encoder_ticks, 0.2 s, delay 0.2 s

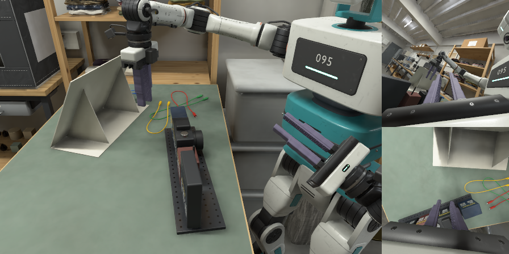R joints 103 45 -90 79 -83 102 82, 530 -294 199, 0 0 -100, -73 -68 0, 28. L joints -29 14 3 138 -59 53 -47, 307 62 243, 37 -84 39, -82 -10 56, 26. Torso joints 377. Base. Camera 732 456 549, -37 -78 -51, -90 43 1
3224,2556,1029,2944,1108,3205,2977,28,1717,2212,2084,3614,1372,2657,1519,26,377,0,0,2048

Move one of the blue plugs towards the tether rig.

3231,2582,1038,2931,1112,3209,2941,28,1717,2212,2083,3615,1370,2656,1518,26,377,0,0,2047
